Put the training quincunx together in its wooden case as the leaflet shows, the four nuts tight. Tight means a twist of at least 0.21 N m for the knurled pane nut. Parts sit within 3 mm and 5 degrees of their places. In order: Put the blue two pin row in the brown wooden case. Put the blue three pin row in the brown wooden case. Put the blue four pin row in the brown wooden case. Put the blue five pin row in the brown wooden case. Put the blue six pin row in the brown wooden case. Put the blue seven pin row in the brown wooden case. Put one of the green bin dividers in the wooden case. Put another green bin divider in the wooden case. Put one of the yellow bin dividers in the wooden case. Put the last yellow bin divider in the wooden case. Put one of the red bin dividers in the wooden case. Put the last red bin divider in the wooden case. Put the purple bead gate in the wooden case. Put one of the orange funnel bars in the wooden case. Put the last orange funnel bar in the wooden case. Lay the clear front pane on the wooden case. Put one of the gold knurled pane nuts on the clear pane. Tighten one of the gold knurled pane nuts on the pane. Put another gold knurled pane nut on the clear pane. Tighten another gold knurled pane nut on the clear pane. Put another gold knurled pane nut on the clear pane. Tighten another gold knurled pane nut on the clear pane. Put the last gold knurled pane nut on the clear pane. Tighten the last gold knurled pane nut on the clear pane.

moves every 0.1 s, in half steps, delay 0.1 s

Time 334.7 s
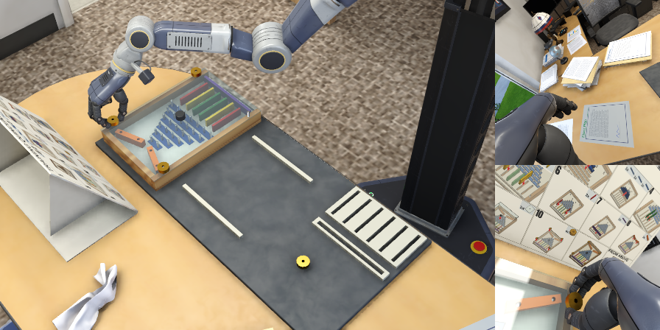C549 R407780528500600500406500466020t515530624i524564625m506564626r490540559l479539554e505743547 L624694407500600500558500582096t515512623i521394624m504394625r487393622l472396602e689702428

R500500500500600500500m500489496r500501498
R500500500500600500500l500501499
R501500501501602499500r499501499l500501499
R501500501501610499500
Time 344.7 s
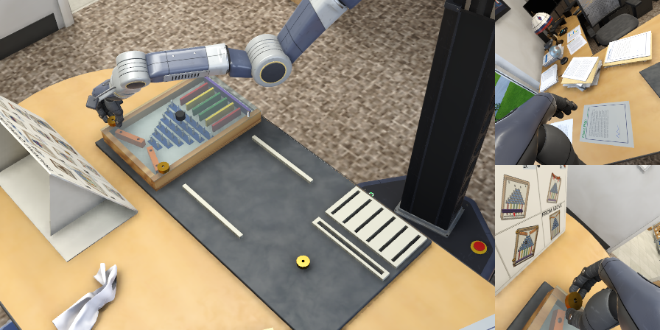C549 R407780528500600499432501573019t514529624i524564625m506563625r490542556l478542551e503739531 L624694407500600500558500582096t515512623i521394624m504394625r487393622l472396602e689702428

Rt500499500i500502500m500501500
R500496500500488500500t500497500i500503500m500502499
R500498500500448500500t501496500i500504500m500503499
R501498501500414500500t501495500i500505500m500506500r500500502l501500501
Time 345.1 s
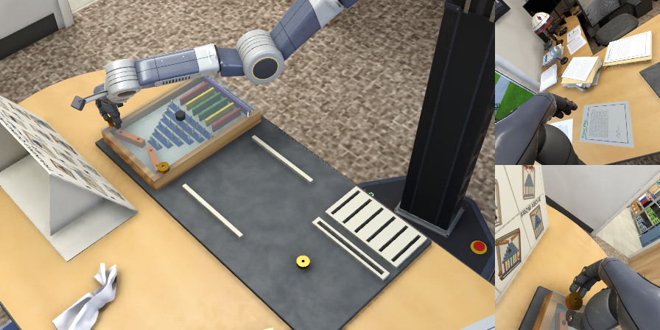C549 R407780528500600500440501580024t513527624i524567625m506566625r490540557l478541552e498733527 L624694407500600500558500582096t515512623i521394624m504394625r487393622l472396602e689703428

R503498500500398500500m500506500r500500504
R503498503500398500500t501498500r500499504l501498503e533538555
R501500504499400501500t501499500m500501500r500500506l501497504
R500500503499402501500
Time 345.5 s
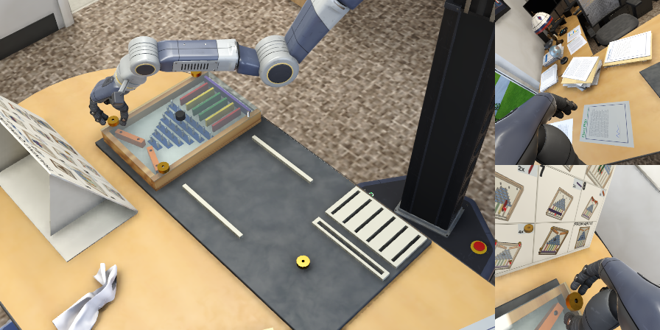C549 R407780528501600500402501518034t514523624i524571625m506572625r490540561l479540555e507745537 L624694407500600500558500582096t515512623i521394624m504394625r487393622l472396602e689702428

R500498503499402501500t501503500i500497500m500498500r500501504l500500504
R501498501499400499500t501505500i500495500m500495500
R500498503499398499500i500495500e447448543
R500498503497412500500t500504500i500495500m500495500
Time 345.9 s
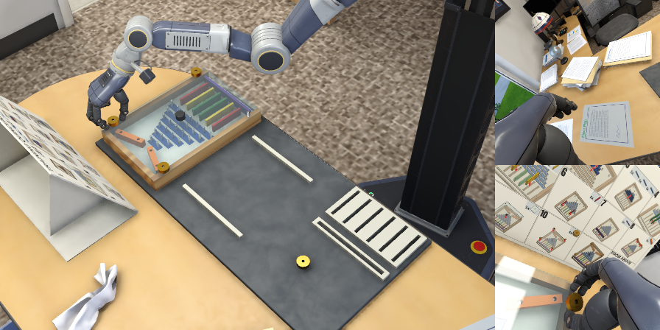C549 R407780528501600501417501445027t515526624i524568625m506569625r490541566l479539559e504742545 L624694407500600500558500582096t515512623i521394624m504394625r487393622l472396602e689703428

R501498504497436500500t500499500i500495500m500495500
R503498503497462500500i500495500m500495500
Ri500494500m501500500
R504498502500498500500t500504499i500498499m500498499
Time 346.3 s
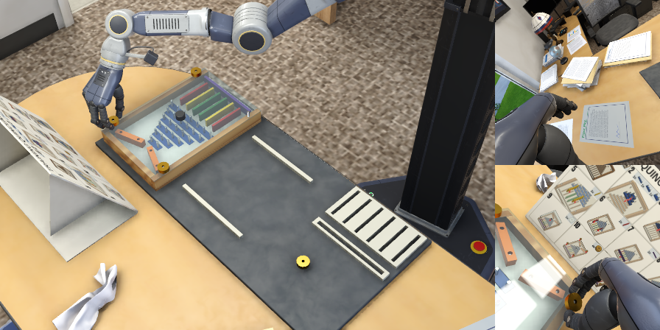C549 R407780528500600500446500416023t515525624i524563626m506564626r490541566l479539559e495731550 L624694407500600500558500582096t515512623i521394624m504394625r487393622l472396602e689703428

Rt500511498i499495498m500496498r500500498l500501498
Rt501517496i498493497m499492497r500500497l501500497
R501498501500512500500t501513497l501501497
R501498501500530500500t501513497i499492498m499492497r500500497l501501498
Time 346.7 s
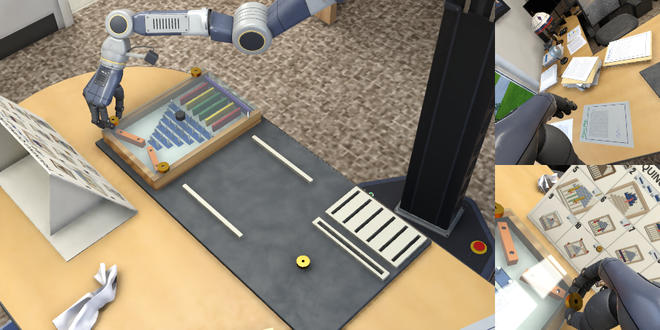C549 R407780528500600500445500416019t515529624i524562625m506564625r490541564l479539557e495731550 L624694407500600500558500582096t515512623i521394624m504394625r487393622l472396602e689703428

R501500501500556500500m500492497r500500497l500500498
R501500501500582500500t501514496l500500498
R503500503500594500500t501515496i498491497m500491497r500500497l500500498
R501500501500598500500l500501498
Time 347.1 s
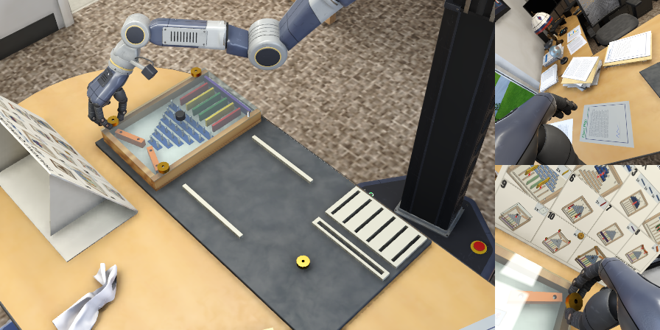C549 R407780528500600500412500452019t515529624i524562626m507564625r491541561l479540554e503741548 L624694407500600500558500582096t515512623i521394624m504394625r487393622l472396602e689702428

R501500501501600499500m499490496r499500497l500501498
R501500501501600499500r499501497l500501498
R503500503500600500500
R503500503500604500500
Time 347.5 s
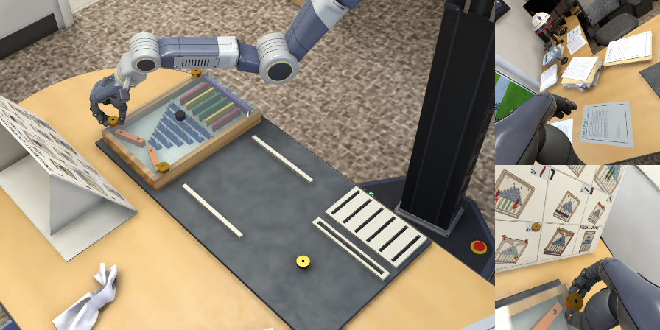C549 R407780528500600500403500526019t515529624i524562625m506564625r490541557l478541552e508745540 L624694407500600500558500582096t515512623i521394624m504394625r487393622l472396602e689702428

R503500503501610499500t501514496i499492497m500492497r500501499l500501499
R503500503501592499500t500506499i500496499m500496499
R504498502501564499500t499500500i500501500m500501500r500500501l500500501
R504498502500522500500t500499500i500502500m500502500r500499501l500499501
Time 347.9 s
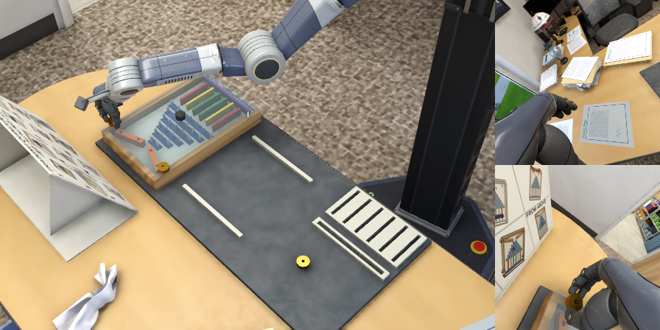C549 R407780528500600500444500583020t515528624i524562625m506564625r490542556l478542551e499735529 L624694407500600500558500582096t515512623i521394624m504394625r487393622l472396602e689703428

R504498502500480500500t500497500i499503500m500503500
R503498503500440500500t500496500i499504500m500504500
R501498501500410500500t500494500i499508500m500505500r500500502l501499502
R501498501500398500500t500497500r500498503l501499504
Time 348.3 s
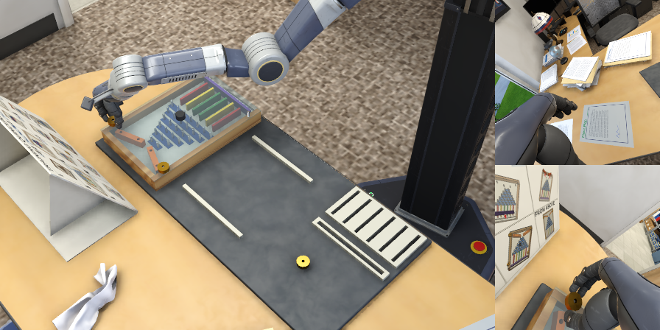C549 R407780528501600500426501567028t515525624i523566626m506568625r490541557l478541552e501738531 L624694407500600500558500582096t515512623i521394624m504394625r487393622l472396602e689703428

R501498501499398501500i500504500r500499506l500499503e528532553
R501498501499400501500l501498503
R500498500499400501500l501499503
R500498500497400500500t500505500i500495500m500496500r500501503l501500504
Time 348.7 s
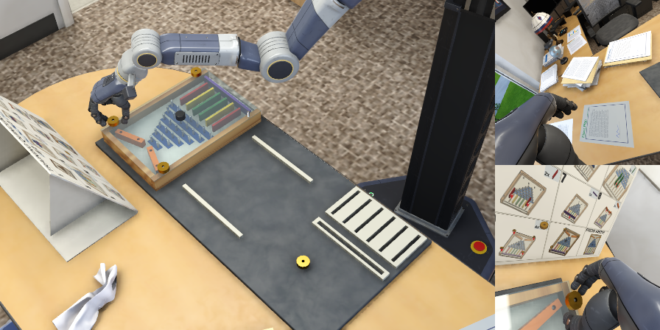C549 R407780528501600501400501496034t515522624i523572626m506571625r490540563l479539556e508746541 L624694407500600500558500582096t515512623i521394624m504394625r487393622l472396602e689702428

R499498501497400500500m500495500
R500496503499402501500t500505500i500494500m500495500e450450540
R500496503499418501500t500504500i500494500m500495500
R500496503497440500500t500504500i500494500m500495500
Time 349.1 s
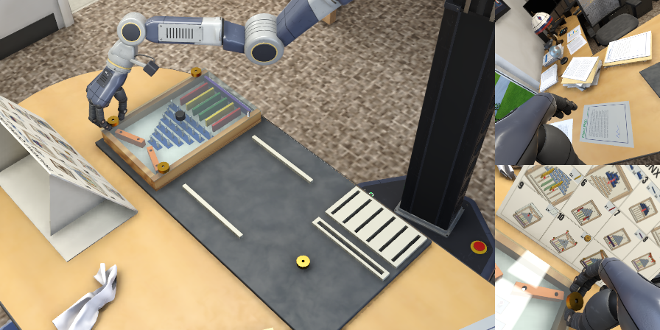C549 R407780528500600501429501429024t515527624i523566626m506566626r490541566l479539559e501739549 L624694407500600500558500582096t515512623i521394624m504394625r487393622l472396602e689703428

R501496501497466500500t500501500i500498500m500499500
R503496500497488500500t500507498i500496498m500498498r500500499l500500499
Rt501512496i499494497m500496497r500500497l500500497
hold
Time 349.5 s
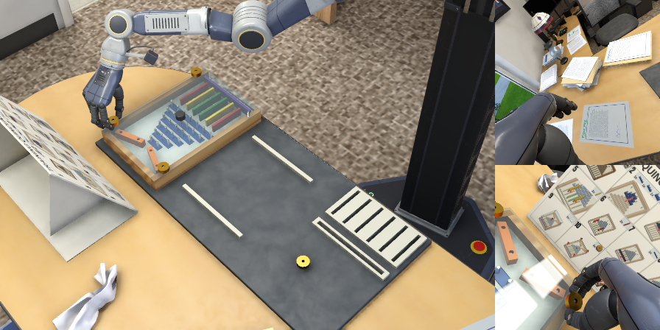C549 R407780528500600500446500416021t515528624i524565626m506564625r490541565l479539559e494731551 L624694407500600500558500582096t515512623i521394624m504394625r487393622l472396602e689703428

Rr500500497l501500497
R503496500500514500500r500500497l501501498
R503496500501532501500m500496499l501501498
R501496499501560501500i499494499r500500497l500500498e542552477
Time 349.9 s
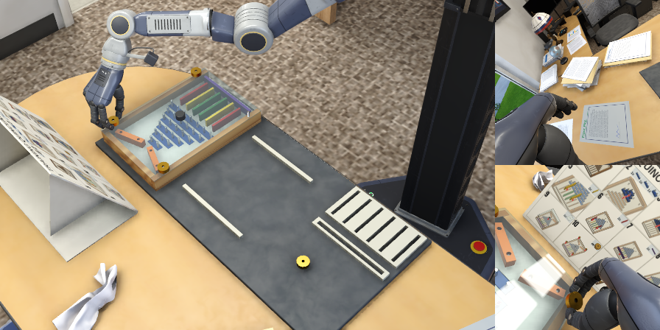C549 R407780528501600500440500420020t514529624i523565625m506564625r490541561l479540555e495732551 L624694407500600500558500582096t515512623i521394624m504394625r487393622l472396602e689702428

R501496499500586500500e552558456
R501496499500598500500t502512497m500495498r500501497l500500498
R501496499500602500500t503513497i499493498m500494498l500501498
R501496499500600500500t503516495i499491497m500493497r500501498
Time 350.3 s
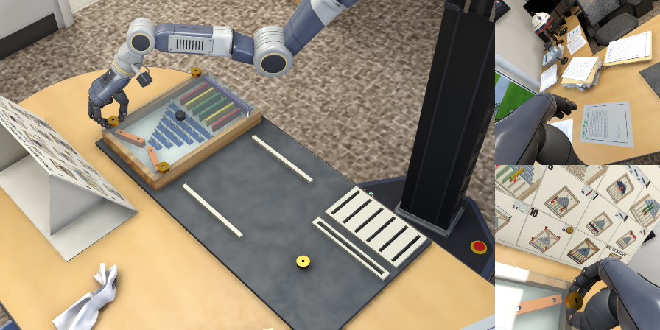C549 R407780528501600500404501473020t514529624i523564625m506564625r490541558l479540553e506744544 L624694407500600500558500582096t515512623i521394624m504394625r487393622l472396602e689702428

R500496500501598501500r500501498l500501499
R500498500503600500500l500501499
R500496500501604499500t504515496r499501499
R500496500501606499500t503513496i499493498m499494498
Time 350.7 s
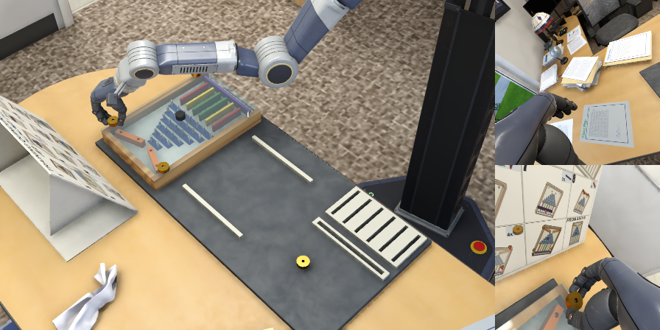C549 R407780528501600499412501547019t514530624i524564625m507564625r490542556l478541551e507744535 L624694407500600500558500582096t515512623i521394624m504394625r487393622l472396602e689702428

R500496500503586500500t501506499i500497499m500498499r500501500
R501496501503558500500t499500500i500501500m500501500r501500500
R501494501501518501500t500498500i500502500m500502500
R501494501500480500500t501498500i500503500m500503500
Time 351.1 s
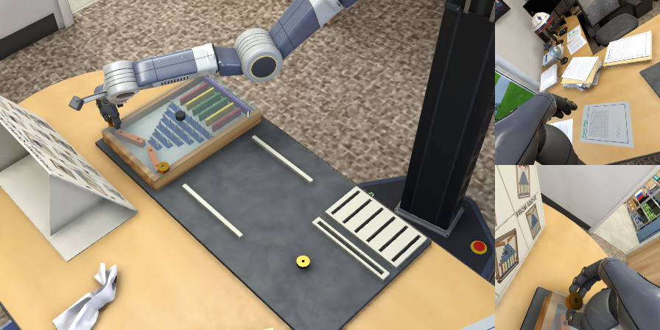C549 R407780528500600499448500586021t513528624i524564625m506565625r490543556l478542551e497732527 L624694407500600500558500582096t515512623i521394624m504394625r487393622l472396602e689703428

R501498501500440497500t501497500i500504500m500504500
R501500501501408499500t501496500i500505500m500504500r500499504l500500502
R504500502500398500500m500503500r499499504l501498505
R503498503499398501500t501498500m500502500r500497504l500499503e530536552
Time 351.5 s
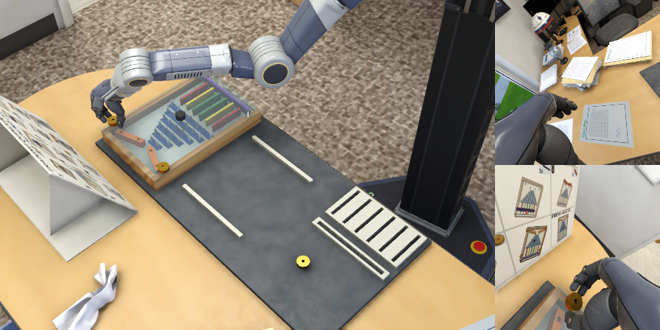C549 R407780528501600500413501550031t514524624i524570625m506570625r491542558l478541552e504741532 L624694407500600500558500582096t515512623i521394624m504394625r487393622l472396602e689702428

R500498503499398501500r499499505l501497504e510518568
R501500501499400501500
R503502503499402499500t500505500i500496500m500496500r500501504l500499504e480482555
R501500501499404499500t500504500
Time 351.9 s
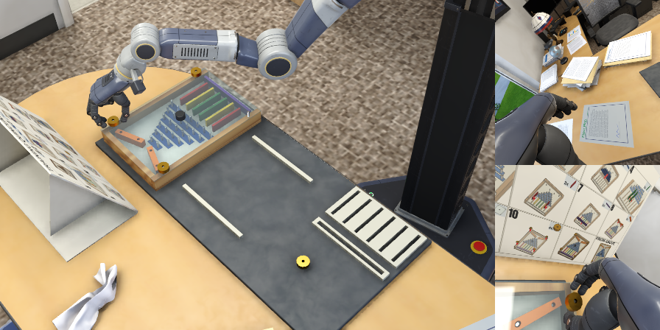C549 R407780528500600501403500476033t515523624i524571625m506571625r490540564l479538557e507745544 L624694407500600500558500582096t515512623i521394624m504394625r487393622l472396602e689703428

R501498504497412500500t500504500i500495500m500496500l500501502
R501498501497432500500t500503500i500495500m500496500r500500501
R501496501497456500500t500503500i500496500m500496500
R501498501497480500500t500499500i499500500m500496500
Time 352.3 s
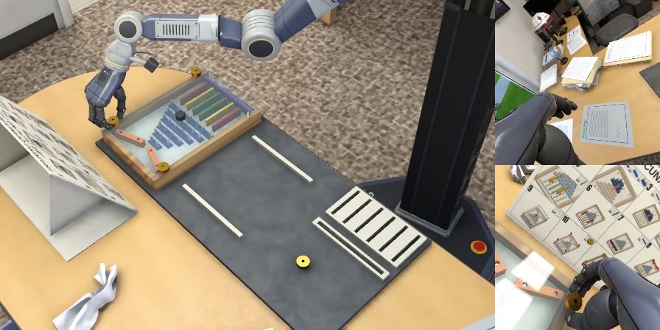C549 R407780528500600501433500426023t515527624i524565625m506566625r490540566l479539560e499737551 L624694407500600500558500582096t515512623i521394624m504394625r487393622l472396602e689703428

R503498503t500504499i499498499m500499499
Rt501511497i499495498m500497498r500500497l500500498
Rt501513497i499493499m500495498l501500497
Rt501510498i499494499r500500497
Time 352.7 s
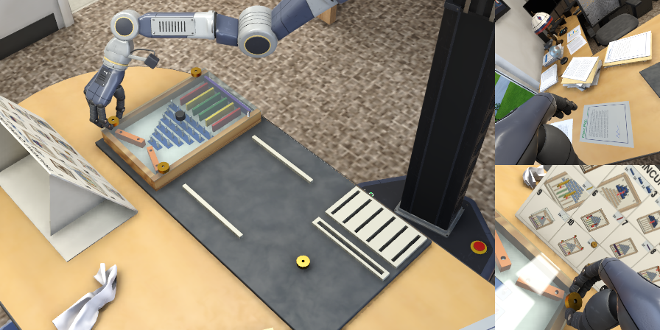C549 R407780528500600500437500423021t515529624i524564625m506565625r490540565l479539559e497735551 L624694407500600500558500582096t515512623i521394624m504394625r487393622l472396602e689703428

Rt500511497i499493498m500494498r500500497l501501497
R503498500500510500500t501519494i499489496m499490496
R501500499500524500500t502525491i498487496m499487495r500500497l500500498
R501498499500536500500t503526490r500500497l500500498
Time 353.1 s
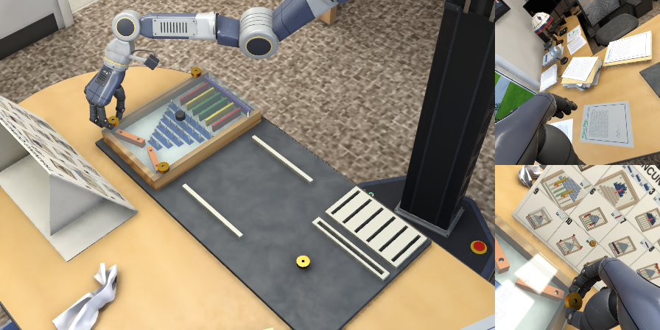C549 R407780528500600500432500427019t514530624i524563625m506564625r490540561l479540555e498736551 L624694407500600500558500582096t515512623i521394624m504394625r487393622l472396602e689702428

R501498501500546500500t504529489i497486495m500486494l500500498
R500500500500560500500i497485495r500501497l500501498
R500498500501572499500t505529488i497484494m500485493l500501498
R500498500501578499500t505532486i498484494
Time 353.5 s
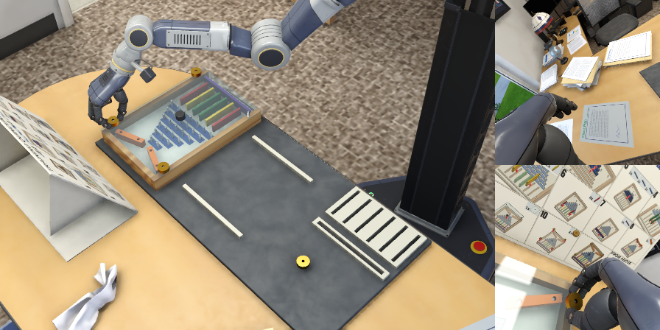C549 R407780528500600500409500459018t513530624i524563625m506564625r491541558l479540553e504742549 L624694407500600500558500582096t515512623i521394624m504394625r487393622l472396602e689702428

R500500500500580500500t506532486m500484493r499501499l500501499
R501498501501576501500t508534485i497483494m499483492l500501499
R501498501500572500500t511533485i496485494r499501499
R500498503500568500500
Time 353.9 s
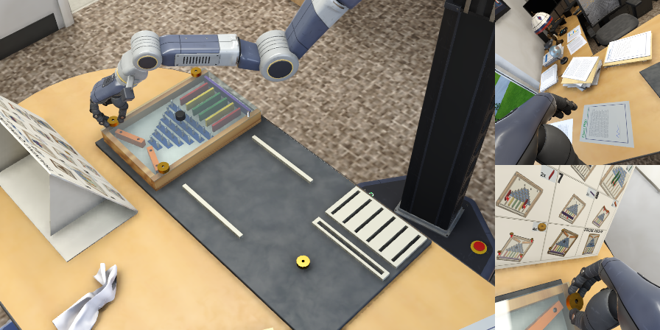C549 R407780528500600500401500516017t508531623i525561625m506564625r490542557l478542551e508746542 L624694407500600500558500582096t515512623i521394624m504394625r487393622l472396602e689702428

R500498503500562500500t515533486i496484494r500501499e478478477
R500498503500556500500
R501498501501552499500t517533485
R501498501501546499500
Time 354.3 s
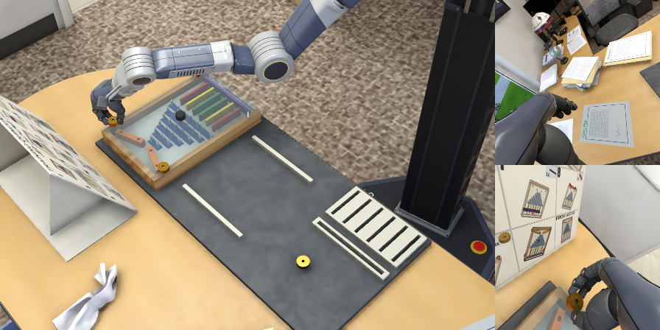C549 R407780528500600500418500557016t506532623i524561625m505564625r490543556l478542551e504742537 L624694407500600500558500582096t515512623i521394624m504394625r487393622l472396602e689702428

R501498501500540500500t520533485m500482491
R501498501500532500500
R501496501500524500500t523534485m499481491
R503496500500514500500
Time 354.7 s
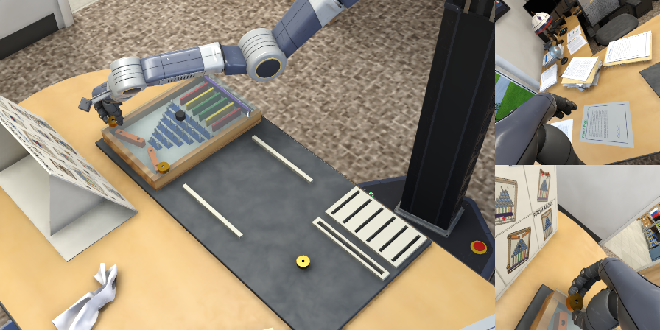C549 R406780528500600500436500577015t504532622i524560624m507564625r490543556l478542551e500736532 L624694407500600500558500582096t515512623i521394624m504394625r487393622l472396602e689702428

Rt525534484
hold
Ri496482493m501485493
R501500501500500500500
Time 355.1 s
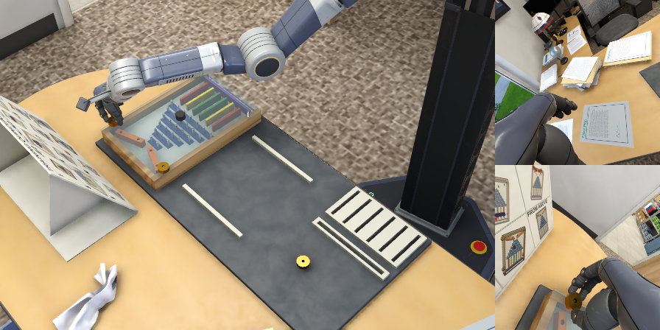C549 R407780528500600500439500579014t507532623i525562625m504561624r490543556l478542551e499735532 L624694407500600500558500582096t515512623i521394624m504394625r487393622l472396602e689702428

hold
Ri495480492
R499498499
Rt519533485i494480491
R497498497t511516495i497491497m499493497
R496498496497506500500t500499500i501500500m499500500
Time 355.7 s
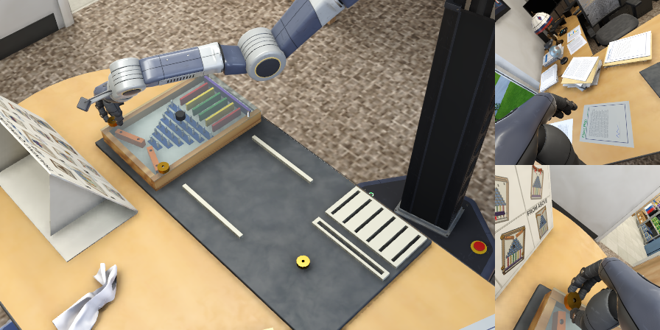C549 R407780528500600501438499579015t508532623i525562625m506562624r490543556l478542551e499735532 L624694407500600500558500582096t515512623i521394624m504394625r487393622l472396602e689703428

R496498496497508500500t501499500i501501500m500502500
R499498496500506500500t502498500i500503500m501503500
R499498496500504500500t503497500i500505500m501503500
Rt505492501i500509500m501508500r500499502l500499502
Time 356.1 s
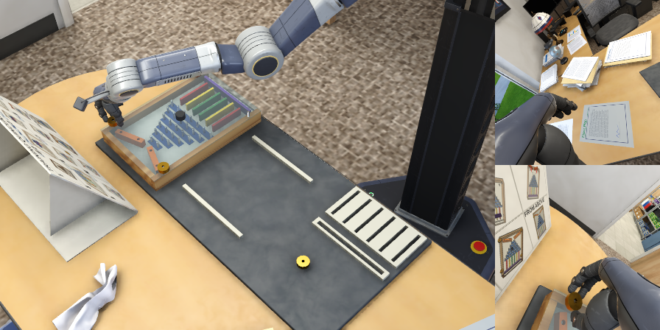C549 R407780528500600500442500581020t506529623i526564625m506565625r490543556l478542551e498734531 L624694407500600500558500582096t515512623i521394624m504394625r487393622l472396602e689702428

Rt507492501i499507500m501509500r500499504l500499503
Rt506495501i498504500m500507500r500497505l501498506
Rt504499501i498500500m500500501r500499506l500499504
R503492503l500500503
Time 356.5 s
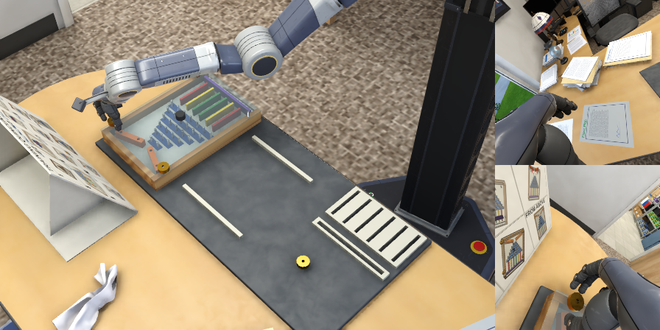C549 R406780527500600500442500582037t514521624i525572625m507574625r490540560l478540555e497733530 L624694407500600500558500582096t515512623i521394624m504394625r487393622l472396602e689702428

R503482503t501500500i499501500m500498500r500501503l500500502
R507472496r500500502
R517462486i500501500r500500502
R535468473500494500500l501500501
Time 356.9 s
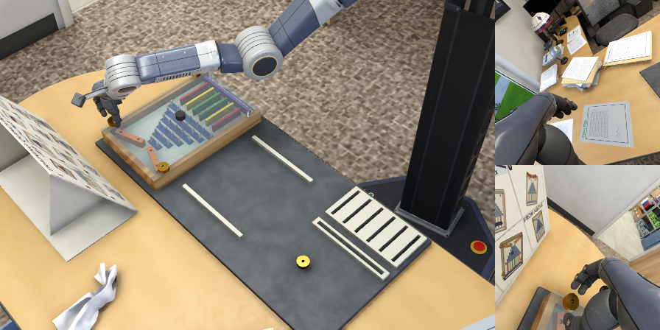C549 R407775527500600500442500582036t515522624i524573625m506572625r490541565l478540558e497733530 L624694407500600500558500582096t515512623i521394624m504394625r487393622l472396602e689702428

R553482457500486500500r500500501
R569492442500478500500
R582496430500470500500l500499501
R588498424500462500500
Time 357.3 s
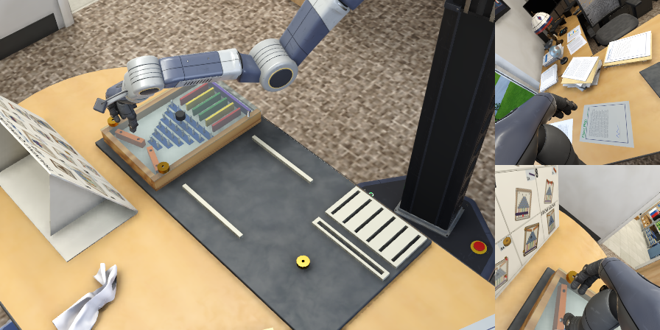C549 R420772516500600500432500573036t515521624i524573625m506572625r490541566l479540559e505741529 L624694407500600500558500582096t515512623i521394624m504394625r487393622l472396602e689702428

R591500422500456497500
R592500420500450497500
R592500420500446500500
R591500422500442500500
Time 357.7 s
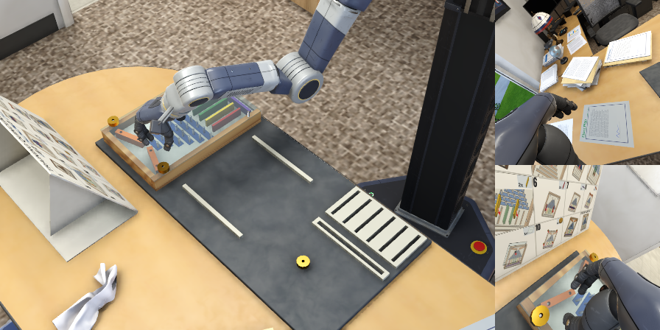C549 R440771498500600500411500545036t515521624i524573625m506572625r490540566l479539560e519752530 L624694407500600500558500582096t515512623i521394624m504394625r487393622l472396602e689702428

R592500423499438499500e543524519
R591500422499434499500e538518519
R590500423499432499500e534514515
R591500422499430499500
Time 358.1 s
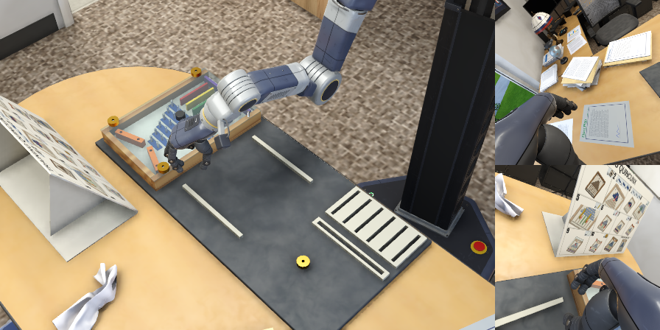C549 R461771480500600500400500498036t515521624i524573625m506572625r490540566l479539560e530758534 L624694407500600500558500582096t515512623i521394624m504394625r487393622l472396602e689702428

R591500422499430499500
R591498422499432499500
R590498423500432500500
R590500423500434500500
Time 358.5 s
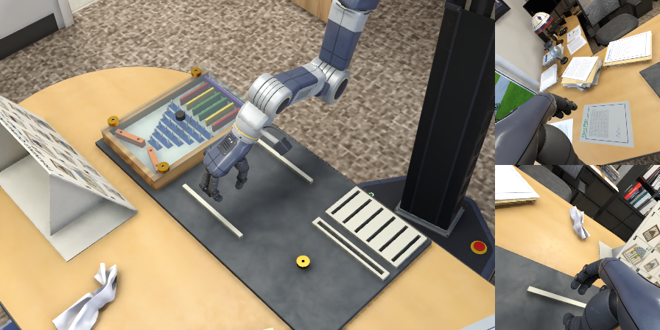C549 R482771462500600500415500447036t515521624i524573625m506572625r490540566l479539560e536760536 L624694407500600500558500582096t515512623i521394624m504394625r487393622l472396602e689702428

R591500422499436499500
R590500423499438499500
R588500424499442499500
R580504430499448499500
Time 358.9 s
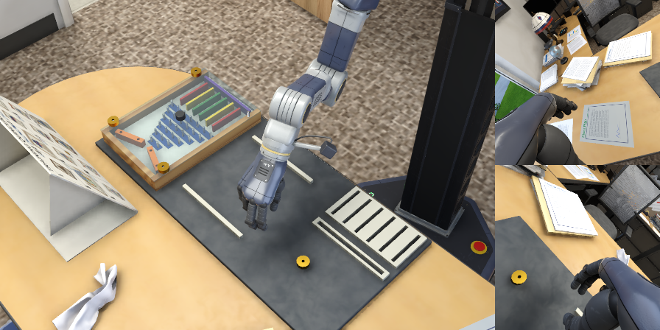C549 R502771445500600500450500413036t515521624i524573625m506572625r490540566l479539560e535759533 L624694407500600500558500582096t515512623i521394624m504394625r487393622l472396602e689702428

R569512439499452499500
R553522455499458499500e482490484
R533528471499464499500
R514526486499474499500
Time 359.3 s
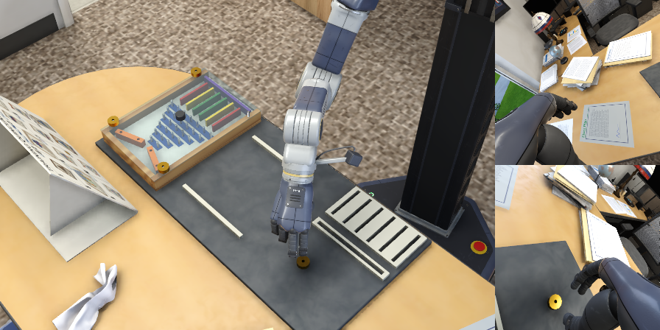C549 R516774433500600501480500402036t515521624i524573625m506572625r490540566l479539560e531756528 L625694407500600500558500582096t515512623i521394624m504394625r487393622l472396602e689702428

R506522494499482499500
R500516500497488500500
R499510501
R500504503500500500500
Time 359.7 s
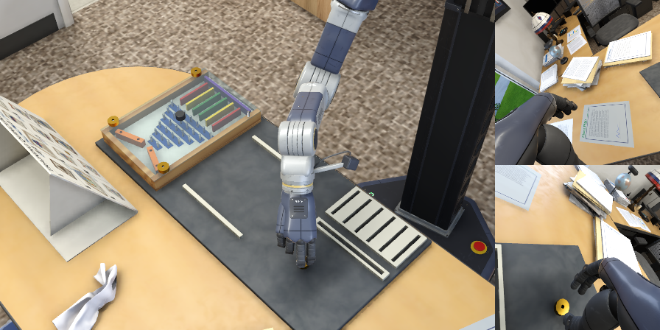C549 R518780431500600500497500400036t515521624i524573625m506572625r490540566l479539560e530756528 L624694407500600500558500582096t515512623i521394624m504394625r487393622l472396602e689702428

hold
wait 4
R497498503
hold
hold
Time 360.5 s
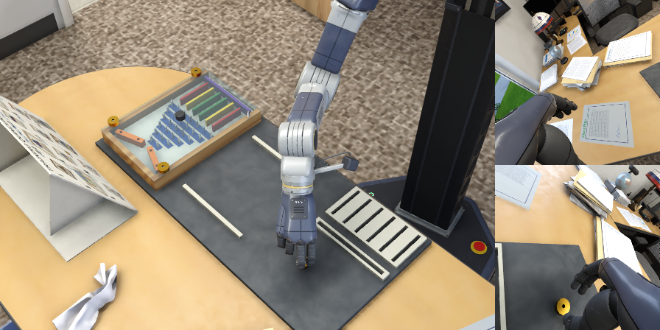C549 R518780431500600500497500400036t515521624i524573625m506572625r490540566l479539560e530756528 L624694407500600500558500582096t515512623i521394624m504394625r487393622l472396602e689703428

R500500503
R500508503
R500516503
R499526501
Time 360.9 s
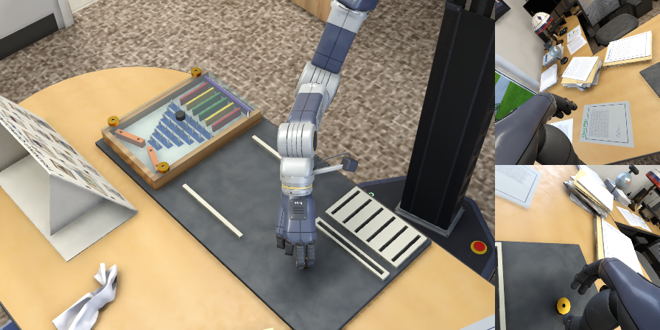C549 R518781431500600500496500400036t515521624i524573625m506572625r490540566l479539560e531756528 L624694407500600500558500582096t515512623i521394624m504394625r487393622l472396602e689702428

R499532501
R500530503
R500526503t500504500i500496500m500496500
R500520503i500495500
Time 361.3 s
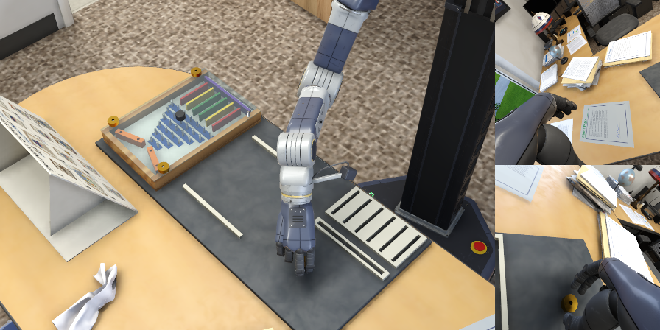C549 R518788431500600500496500400036t515522624i524572625m506572625r490540566l479539560e532757529 L624694407500600500558500582096t515512623i521394624m504394625r487393622l472396602e689702428

R500512503t500504500i500495500m500495500
Rt500504500i500495500m500495500
R499500501i500495500m500495500
Rt500504500i500495500m500495500
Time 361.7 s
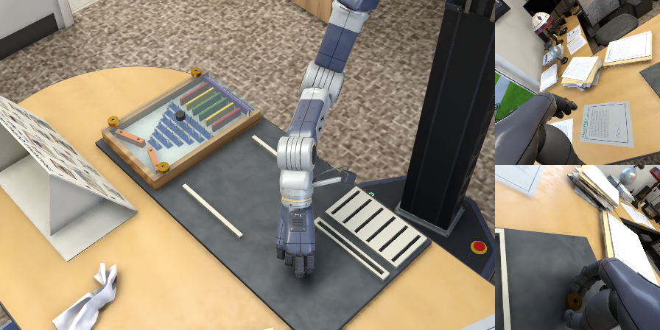C549 R518790431500600500497500400024t515527624i524566625m506566625r490540566l479539560e533758530 L624694407500600500558500582096t515512623i521394624m504394625r487393622l472396602e689702428

Rt500499500i500495500m499500500
Rt500504499i499498499m500499499
Rt501511497i499496498m500496498r500500498l500500498
R500498503t501514497i499496498m500494498r500500497l501500497
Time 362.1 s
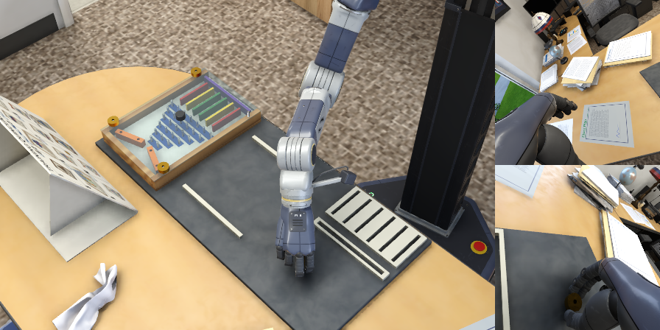C549 R518790431500600500496500400022t515526624i524563626m506564625r490540566l479539560e533758530 L625694407500600500558500582096t515512623i521394624m504394625r487393622l472396602e689702428

R500488503t501512497
R500476503i499494498r500500497l501501497
R500458503r500500497
R498444504i499494499l500500498
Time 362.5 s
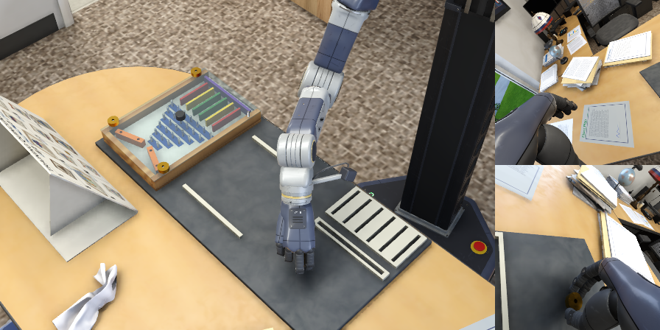C549 R518787431500600500496500400020t515529624i524563625m506564625r490540562l479540556e533758530 L624694407500600500558500582096t515512623i521394624m504394625r487393622l472396602e689702428

R497440511r500500497l500500498
R495442521
R489450541r500501497l500501498
R483464563501502499500t501511497i499494498m500494498l500501498
